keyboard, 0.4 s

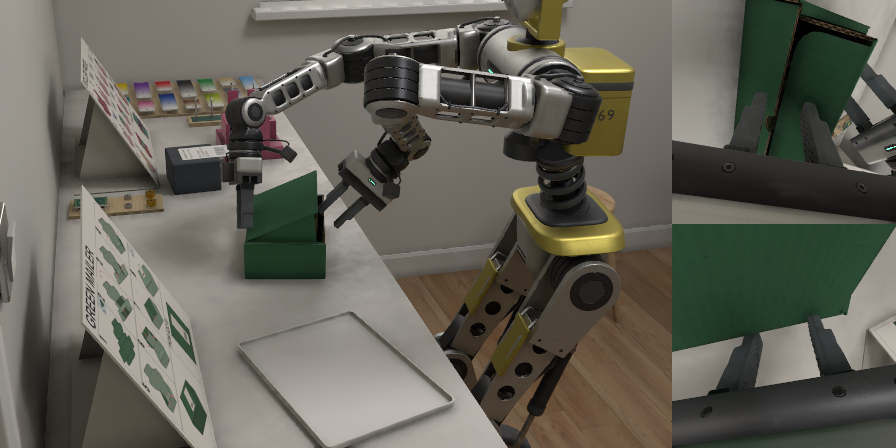R -165 710 1529, 0 91 -43, 26 -41 -87, 45. L 0 696 1540, -69 72 -2, -72 -69 -2, 33. Base. Camera 792, 1 42 91, 100 -1 0

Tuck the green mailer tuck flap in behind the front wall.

R> a1 f1 w1 x1 L> d21 f13 l5
